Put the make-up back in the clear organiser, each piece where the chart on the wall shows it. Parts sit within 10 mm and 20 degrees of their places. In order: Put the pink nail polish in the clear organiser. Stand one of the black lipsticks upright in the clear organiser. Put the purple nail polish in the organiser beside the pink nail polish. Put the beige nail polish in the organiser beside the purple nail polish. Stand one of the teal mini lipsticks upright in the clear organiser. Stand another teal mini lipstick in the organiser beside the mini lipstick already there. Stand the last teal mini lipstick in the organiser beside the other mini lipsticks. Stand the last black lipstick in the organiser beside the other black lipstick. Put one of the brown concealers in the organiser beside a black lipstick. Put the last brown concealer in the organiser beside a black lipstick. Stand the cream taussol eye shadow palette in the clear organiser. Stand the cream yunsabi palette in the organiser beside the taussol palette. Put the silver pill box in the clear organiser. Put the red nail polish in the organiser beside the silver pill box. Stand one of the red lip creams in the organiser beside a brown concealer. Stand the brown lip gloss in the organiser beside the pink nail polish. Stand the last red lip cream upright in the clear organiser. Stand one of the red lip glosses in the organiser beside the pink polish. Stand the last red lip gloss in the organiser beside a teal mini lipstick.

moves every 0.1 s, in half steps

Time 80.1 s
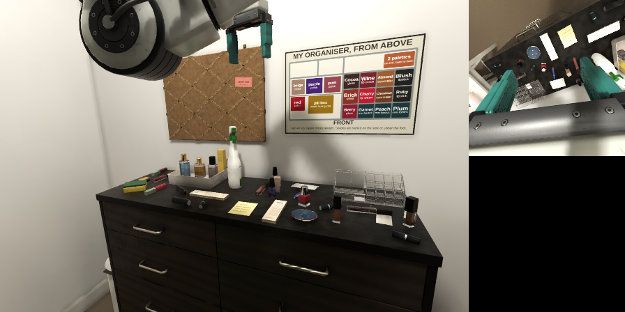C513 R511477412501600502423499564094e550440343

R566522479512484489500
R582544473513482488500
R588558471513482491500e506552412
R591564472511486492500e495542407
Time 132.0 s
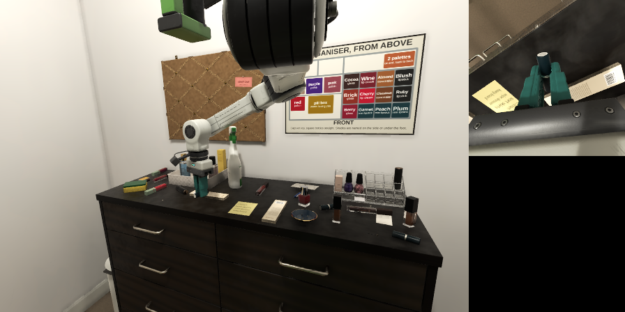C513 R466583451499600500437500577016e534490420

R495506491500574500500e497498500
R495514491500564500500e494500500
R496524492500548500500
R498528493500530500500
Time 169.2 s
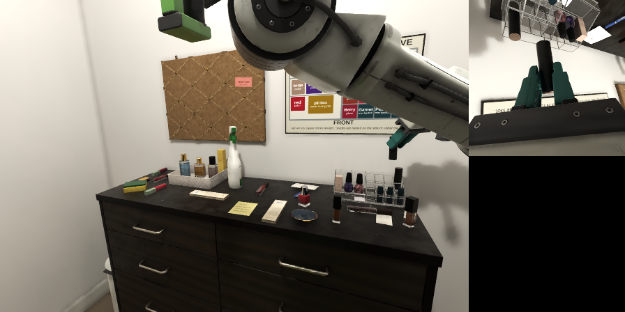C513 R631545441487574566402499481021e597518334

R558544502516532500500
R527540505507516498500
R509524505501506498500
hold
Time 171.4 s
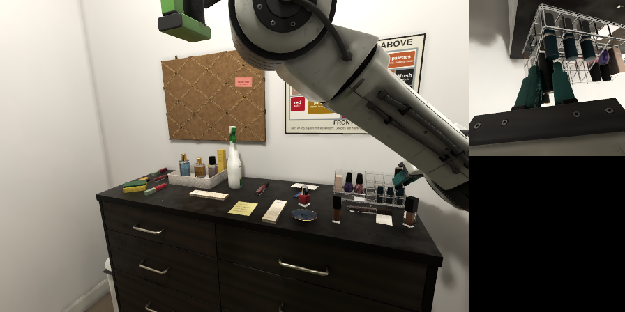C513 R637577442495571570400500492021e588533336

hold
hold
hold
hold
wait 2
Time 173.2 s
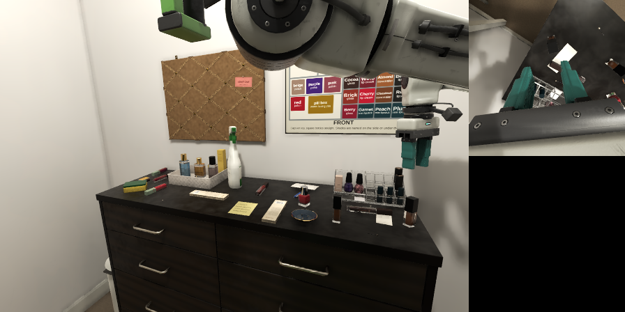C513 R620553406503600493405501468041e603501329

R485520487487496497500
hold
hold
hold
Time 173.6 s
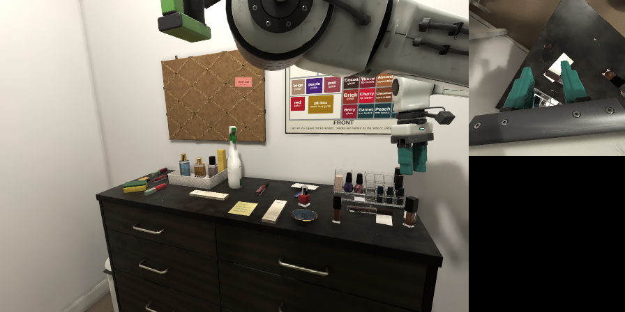C513 R618556404505599487406500466041e603501330

R500528500e495520503
R501558498497500500500e489536501
R501578496
R501578496500498500493
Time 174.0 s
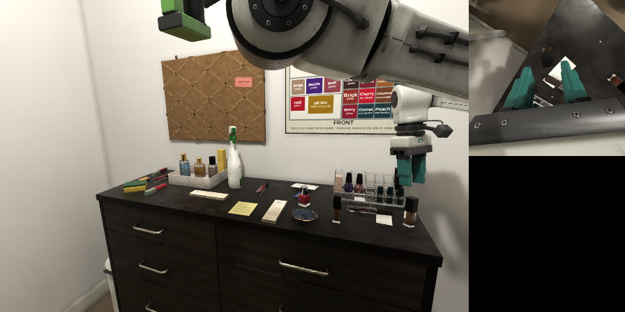C513 R619564404505599486406500466041e601507331

R500566494
R501546496500500500493
R501522498
hold
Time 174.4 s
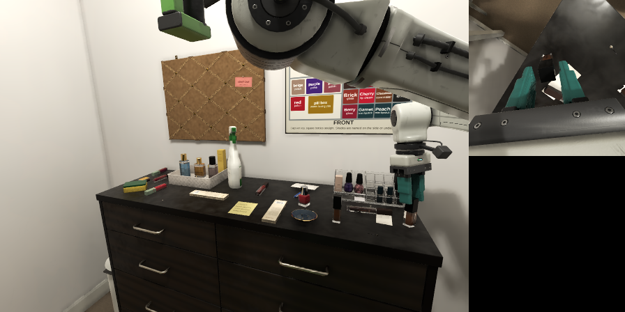C513 R619576403504599486406499466034e600512330

R498500499500500500493
hold
hold
hold
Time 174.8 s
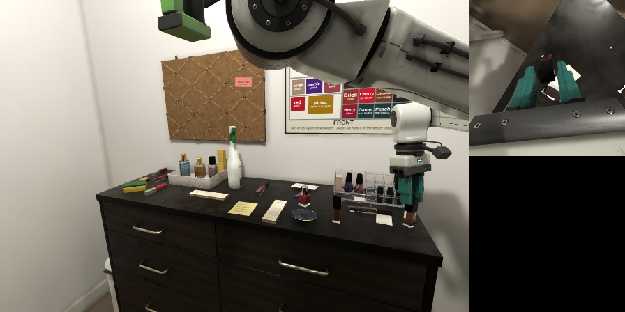C513 R619577403504599486406499466032e600512330

hold
R499500502500500500493
hold
R500500500500500500493
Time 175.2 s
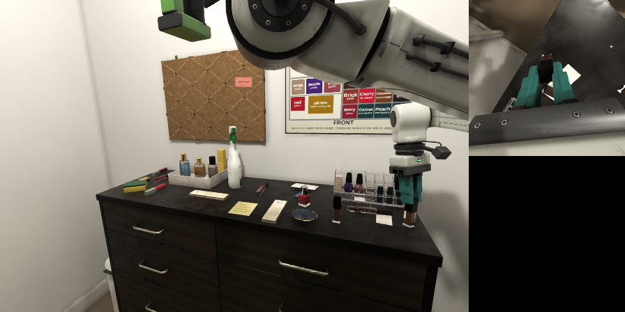C513 R619577403504599486406499466021e600512330

hold
R500500500500500500493
R500494500
R502472501500496500500
R502446507500488500500
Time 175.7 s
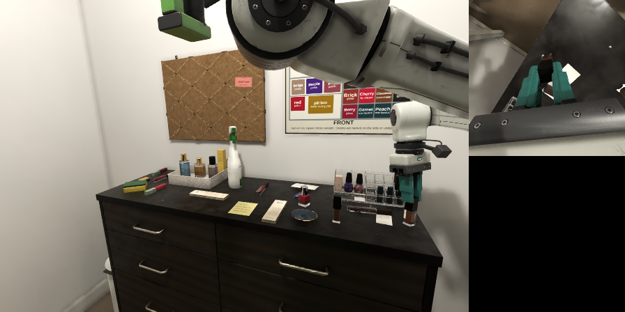C513 R619574403504599486406499465020e600511330

R508424525500472500500
R513412547500456500500
R520412569500446500500
R525420589500444500500
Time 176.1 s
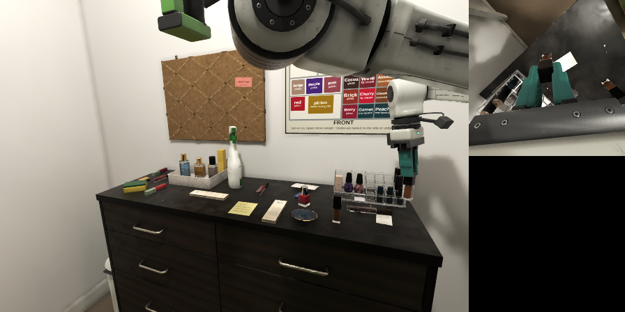C513 R622557412508599488420499439020e603499338

R529434603501448498500
R529450608501452498500
R529470605501458498500
R525490594501466498500
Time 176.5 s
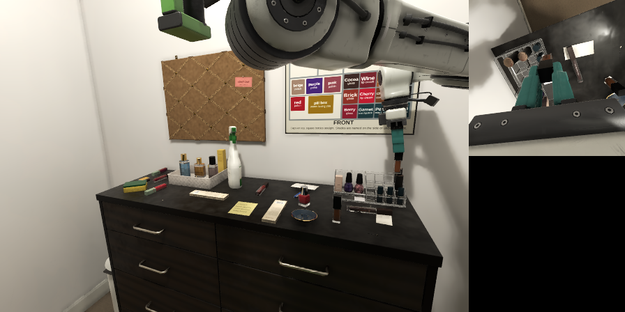C513 R627546435512599492447499415020e601489359

R520512566501478498500
R512524539501488498500
R506522515
hold
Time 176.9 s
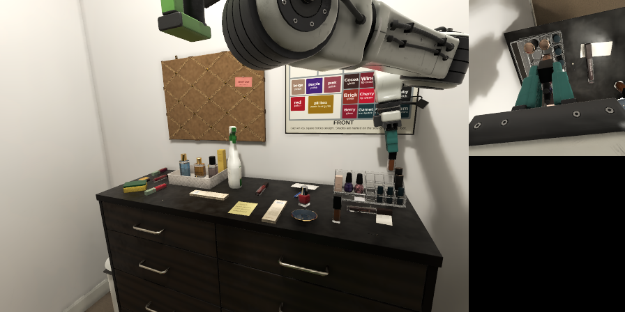C513 R630550445513599493457500410020e596489370

hold
R500500497500500500500
hold
R501504498
R501516498
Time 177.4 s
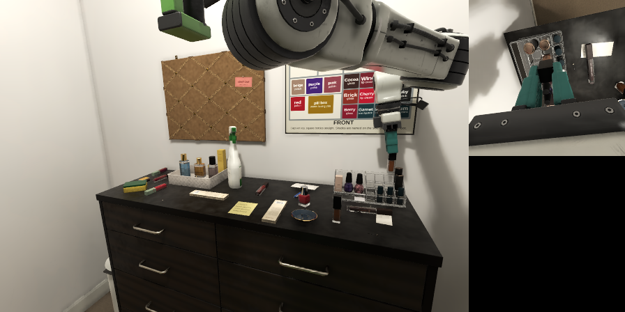C513 R630550444513599494457500410020e596489370

R501530498
R500540500
R500546500
R500552500
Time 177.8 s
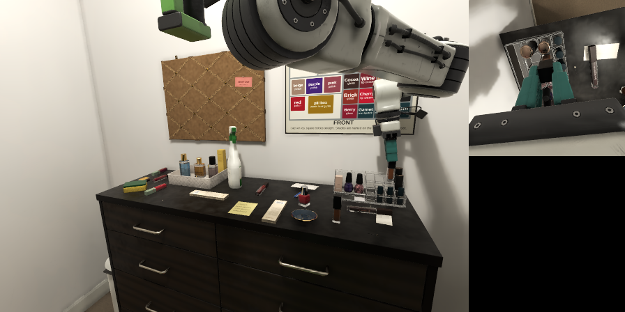C513 R630558444513599493457500410020e596493370

R500550500
R498548499
R500538500
R500526500
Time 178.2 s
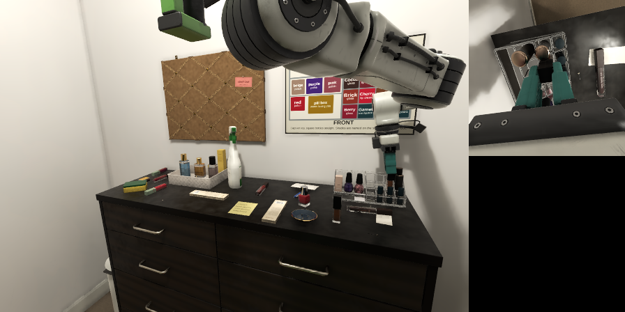C513 R630569444513599493457500410020e594498372

R500514500
R500508500
R500504500500500500510
R500500500500500500509
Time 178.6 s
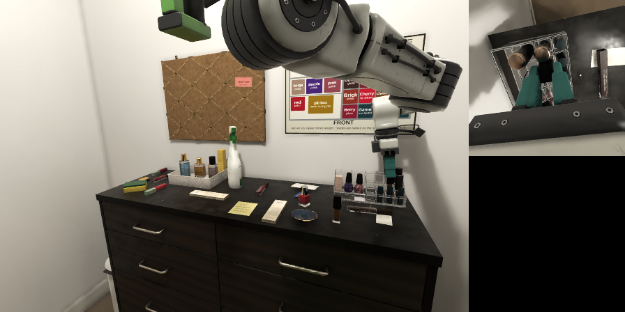C513 R630571444513599494457500410020e593499372

hold
hold
hold
hold
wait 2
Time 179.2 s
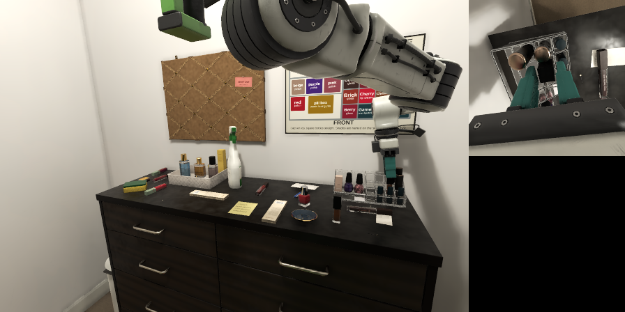C513 R630571444513599494457500410029e593499372

R498474499
R498446499
R495430496
R485430493500500500512
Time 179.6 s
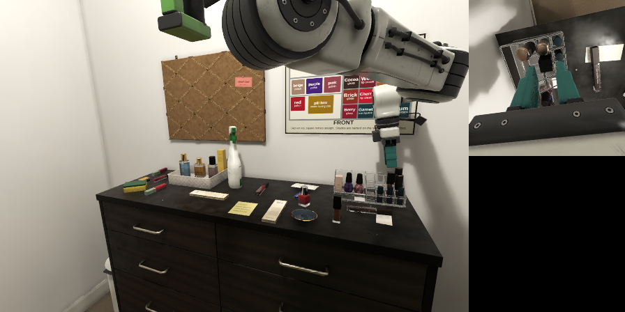C513 R630560444513599494457500410029e595495370

R458430478
R428436461e527490439
R406450447500500503500
R393464441500502506500
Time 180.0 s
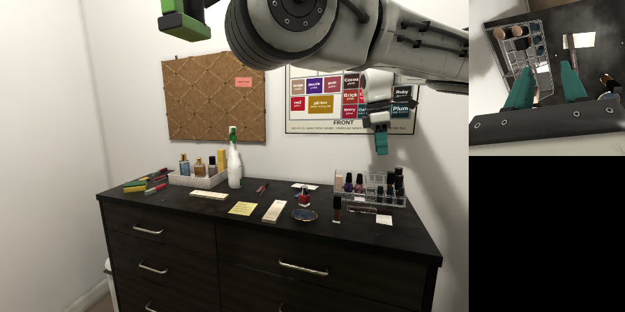C513 R614548435513599495457501410041e601492358

R387478439502502507500
R384488439502502507500e512502445
R384498439502504510500e510502448
R384508439504504511500e504518454
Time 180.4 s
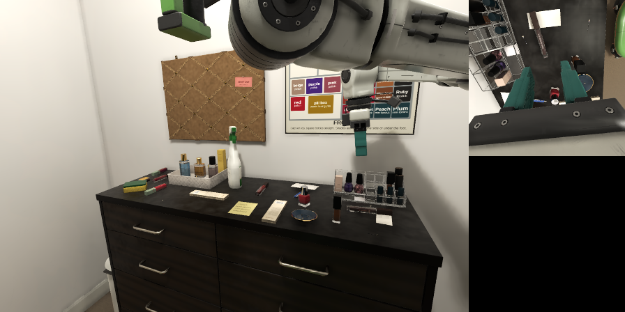C513 R590545422508600497455501411041e604493345

R393524444504504514500
R406536453504504514500
R433544468504502511500
R463542482502502507500
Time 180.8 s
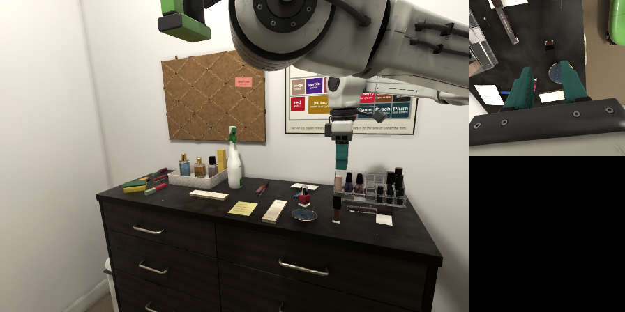C513 R573553414501600500453500412041e603501337

R484528492
hold
hold
hold
R499528502500502500500
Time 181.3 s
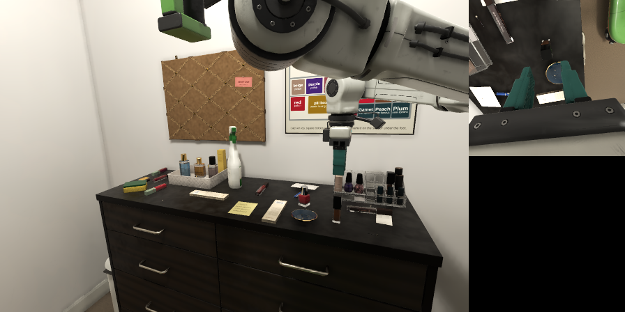C513 R572555413500600500452500412041e602504336

R500558503
R500576503500502500500
R500578500500502500493
R500566500
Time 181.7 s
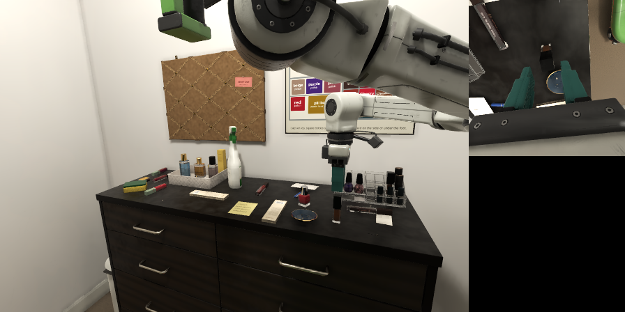C513 R572570413500600500451500413041e600511336

R500546500500502500493
R500524500
hold
R500500500501500498493
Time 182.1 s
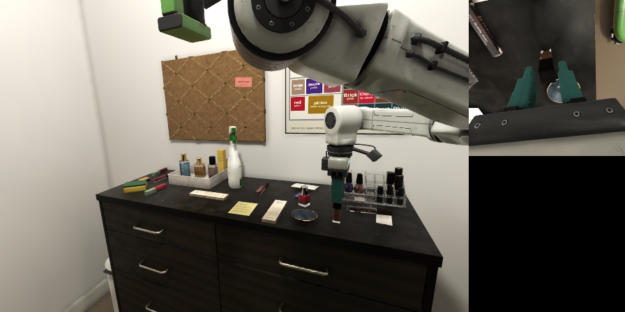C513 R572577413500600500450499413034e599514335

hold
R500498500500500500493
hold
R500498500500500500493
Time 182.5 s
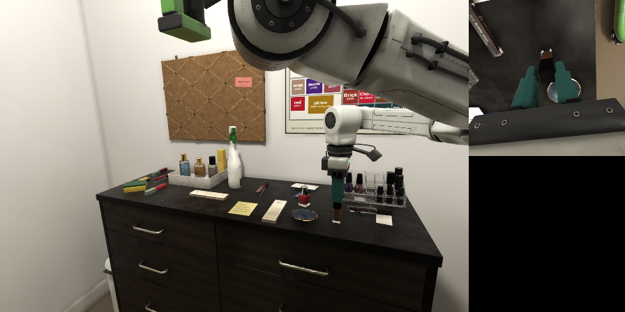C513 R572577413500600500450500413027e599514335

hold
R500500500500500500493
hold
R498500499500498500493
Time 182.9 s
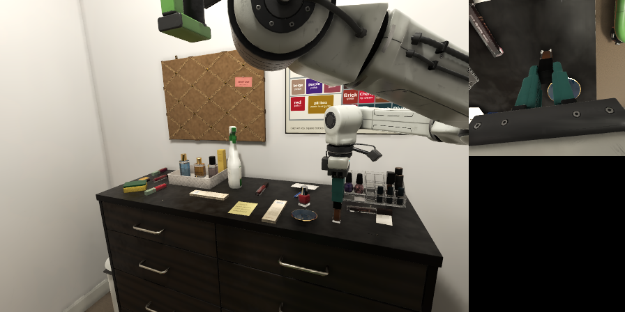C513 R572576413500600500450500413020e599514335

hold
R498500499500500500500
hold
R500494500
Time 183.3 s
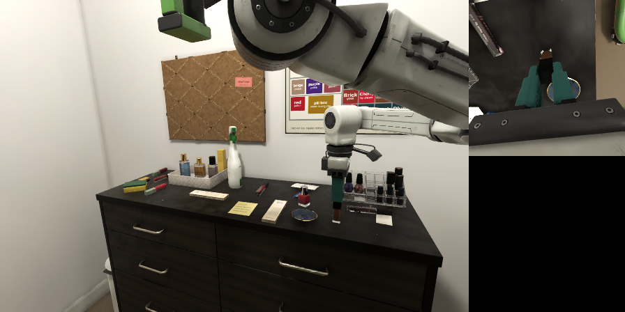C513 R572576413500600500450500413020e599514335

R503472503
R509446508
R530428520
R554418535
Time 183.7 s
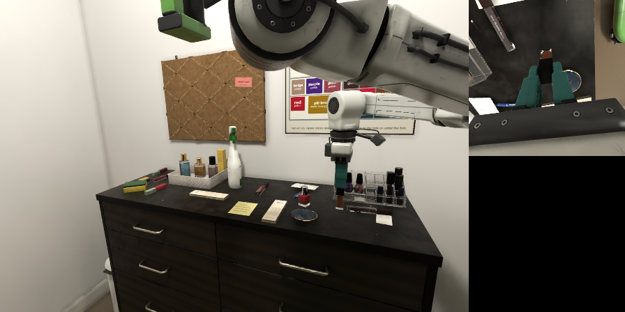C513 R576565416500600500451500413020e601509337

R574422549
R586430556500498500500
R593438560
R598444561
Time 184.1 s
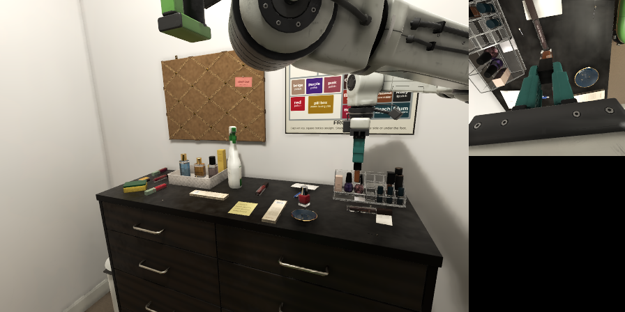C513 R595550429499600499451499413020e603497345

R599450562501498498500
R602456562501496498500
R605464562501496498500
R606472560501496498500
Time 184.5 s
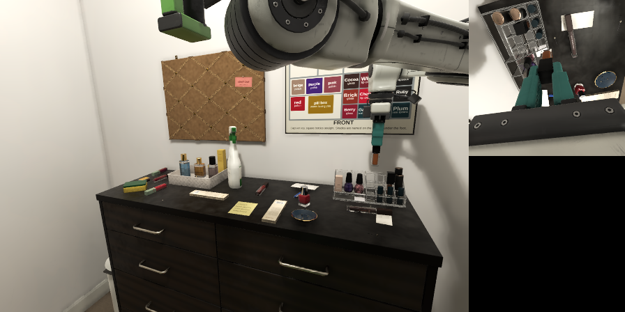C513 R617541442499600500453499412020e601488359

R594486553501496498500
R581500544500496497500
R561516533500496497500
R539530519500496497500
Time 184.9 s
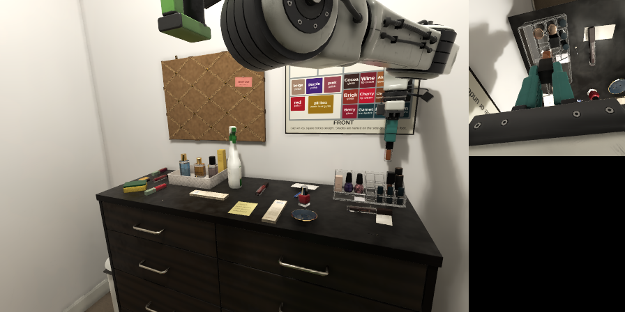C513 R631541450499600500456499410020e593483377

R522530508
R509518502
R503504500
hold
hold
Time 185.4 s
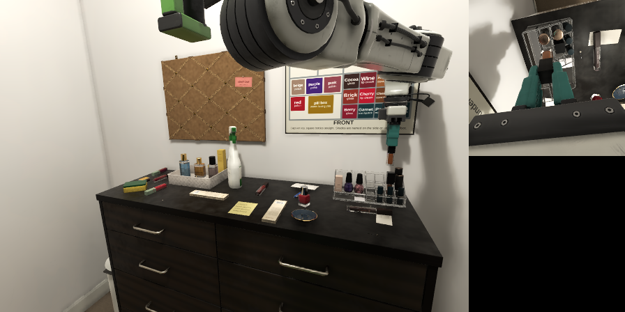C513 R634545451500600500457500410020e591484381

hold
R498510499
R500524500
R501536498
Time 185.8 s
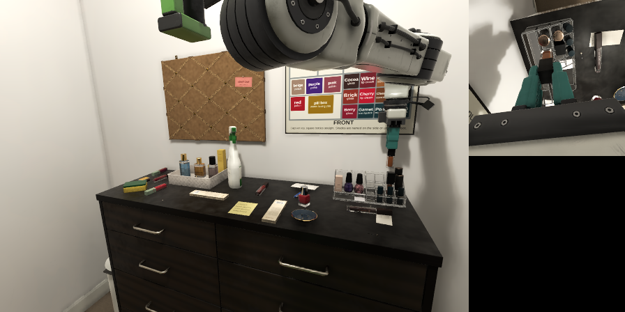C513 R634549451500600499457500410020e590486381

R500544500
R500550500
R497550500
R498550499
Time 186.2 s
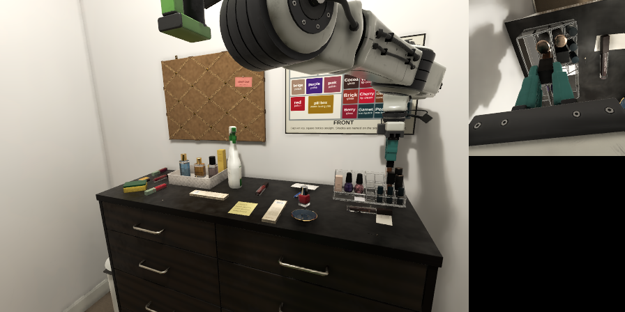C513 R633560451500600499457499410020e589491383

R500544500503500500500
R500532500
R500518500
R500510500
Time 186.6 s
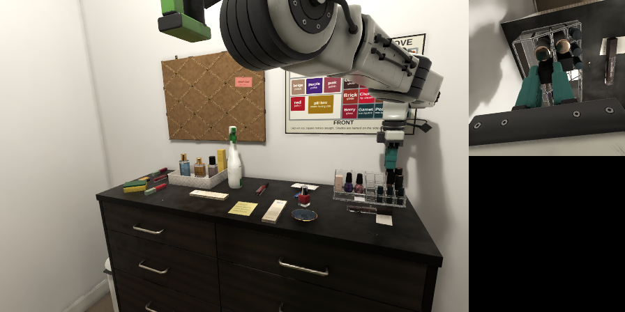C513 R634565451500600501457501410020e588494383

R500508500500500500518
hold
hold
hold
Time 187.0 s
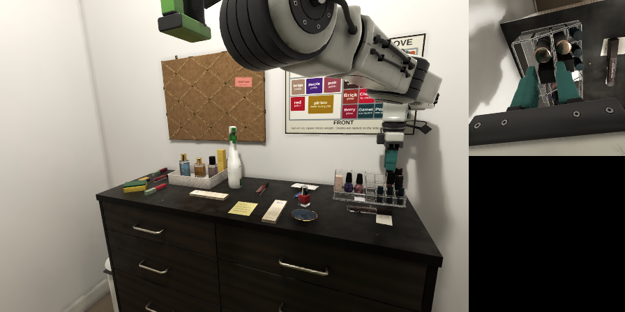C513 R634567451500600501457501410034e587495384

hold
hold
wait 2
R500476500
R497450500
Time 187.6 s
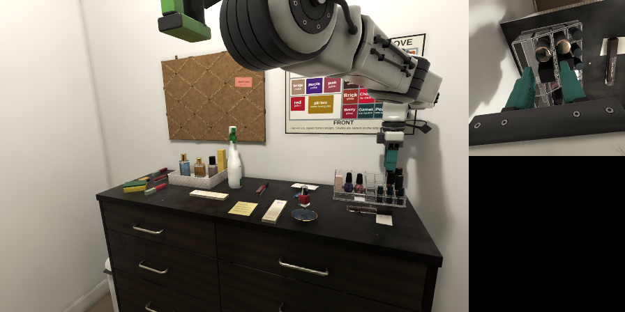C513 R634565451500600501457501410038e588494383

R490438497
R475442492500500500525
R448452488500496500500
R423462483500494500500
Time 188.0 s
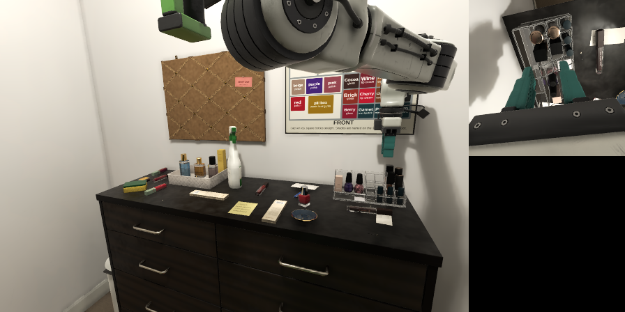C513 R628553450501600501458501409038e594490374

R406476479499484502500e526514441
R393486475499474502500e520518449
R386496475499464502500
R383502472499456502500
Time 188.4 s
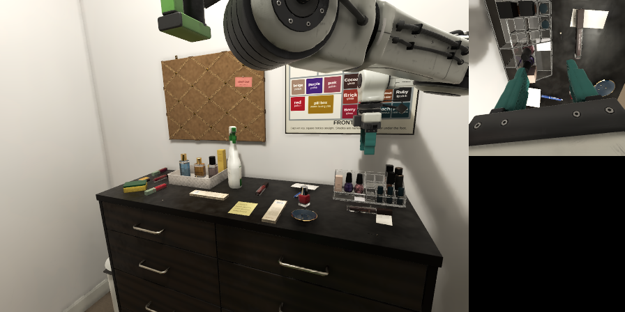C513 R609549446501600501470501405058e599492362

R383508475499452502500
R384512476499450502500
R384516476499448502500
R386518475499446502500
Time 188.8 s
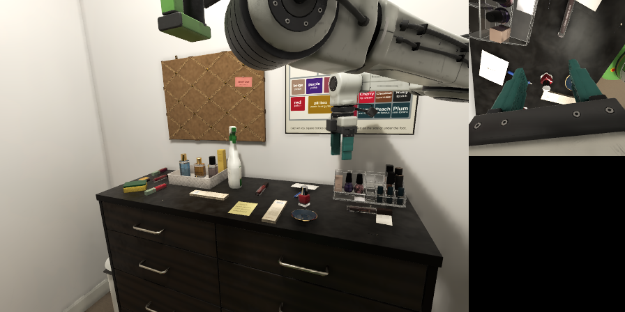C513 R585551440501600501505501400063e600495359

R386522475499444502500
R386524475499442502500
R387528476499442502500
R389530477499442502500e483526530
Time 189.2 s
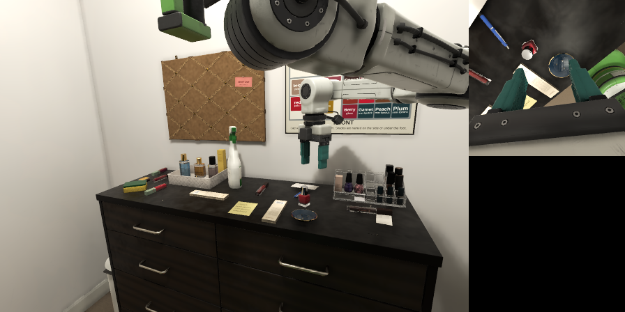C513 R561556435500600500545500411063e598498362

R390536476499442502500
R393540475500442500500
R403544479500446500500
R416548482499452502500
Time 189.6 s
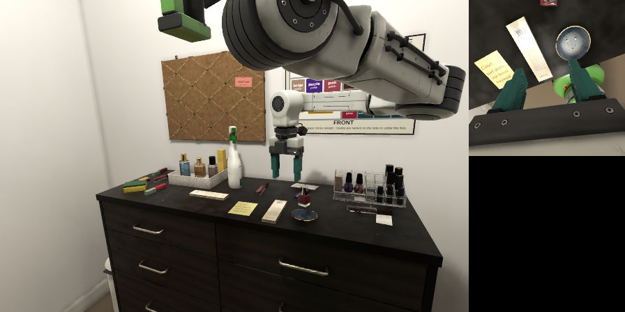C513 R538564429501600500578500438063e593504370

R439548486499466502500
R464544490502480501500
R483528496502490501500
R496510499
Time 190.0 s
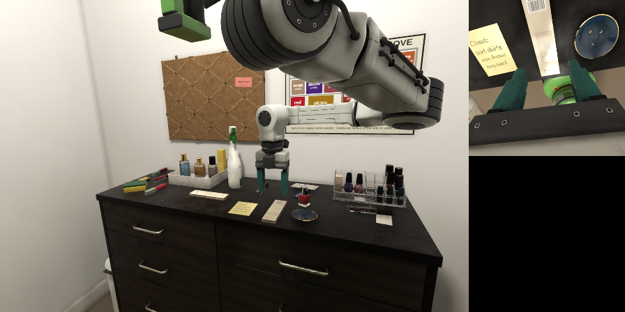C513 R526574427500600500590500457063e590508374

R500502500
hold
hold
R500526500
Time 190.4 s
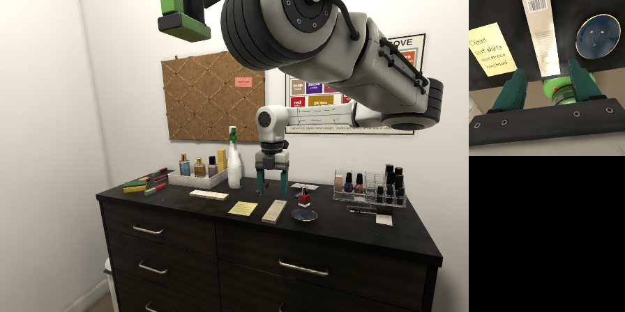C513 R526574427500600500590500457063e589508374

R500552500500502500500
R500570500
R500570500500500500493
R500560500
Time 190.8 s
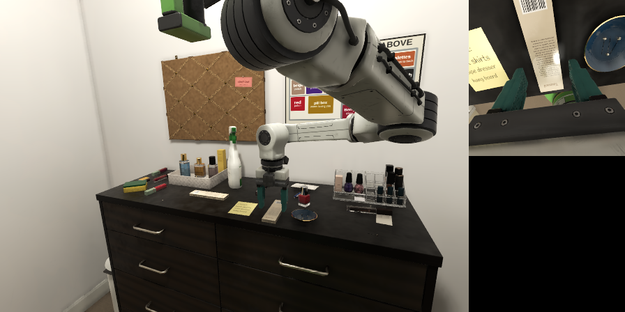C513 R526589427500600500590500457063e587515373

R500542500500500500493
R500522500
hold
R500498500500500500493
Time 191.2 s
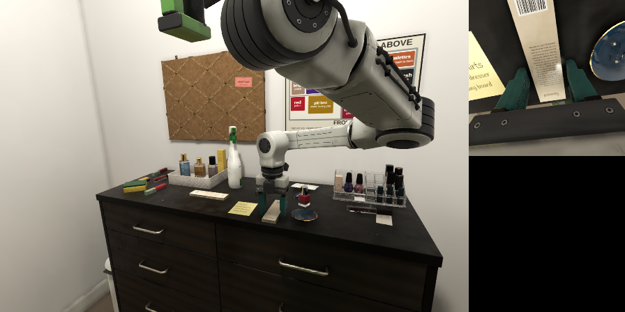C513 R526594427500600500590500457052e586517373

hold
R500498500500500500493
hold
R500500500501500498493
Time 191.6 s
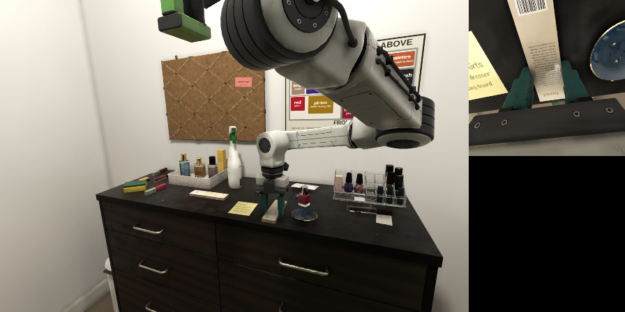C513 R526593427500600500590500457043e586517373

hold
R500500500500500500493
hold
R500496500
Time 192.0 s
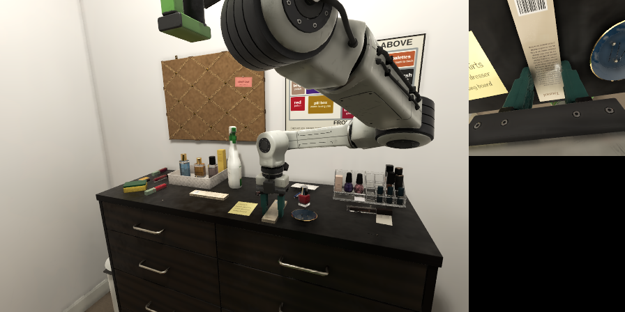C513 R526593427500600500590500457043e586517373

R499474502
R500448506500502500500
R508424515496508502500e509472508
R521410525492516504500
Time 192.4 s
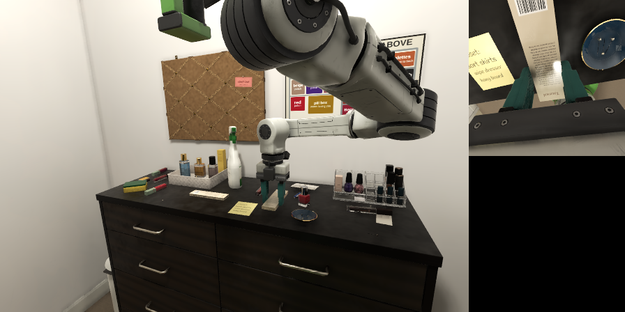C513 R527581429499600498588500453043e587513374

R539404535488530508500
R554406538485542511500
R566412537482550516500
R570418538480556520500
